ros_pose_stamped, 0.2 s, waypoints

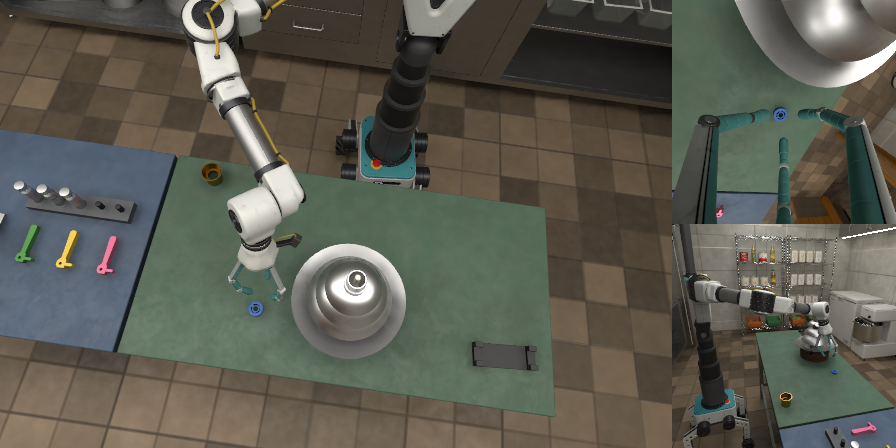R 715 -396 128, 27 -2 -96, 94 -18 27, 49, tips 0 -31 199, 27 16 199, -27 15 199. Base. Camera 913 -261 1105, -35 3 -93, -3 100 5
pose: {position: {x: 0.7151, y: -0.3958, z: 0.1285}, orientation: {x: 0.763, y: 0.632, z: 0.099, w: 0.097}}
gripper: {position: 0.0491}
thumb: {thumb_x: 0.0000, thumb_y: -0.0310, thumb_z: 0.1993}
index: {index_x: 0.0267, index_y: 0.0157, index_z: 0.1992}
middle: {middle_x: -0.0270, middle_y: 0.0150, middle_z: 0.1993}
base: {forward: 0.0000, left: 0.0000, turn_left: 0.000}

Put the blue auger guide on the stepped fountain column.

pose: {position: {x: 0.7389, y: -0.4192, z: 0.0784}, orientation: {x: 0.795, y: 0.601, z: 0.048, w: 0.058}}
gripper: {position: 0.0494}
thumb: {thumb_x: 0.0000, thumb_y: -0.0307, thumb_z: 0.1992}
index: {index_x: 0.0264, index_y: 0.0154, index_z: 0.1993}
middle: {middle_x: -0.0273, middle_y: 0.0151, middle_z: 0.1993}
base: {forward: 0.0000, left: -0.0006, turn_left: 0.000}
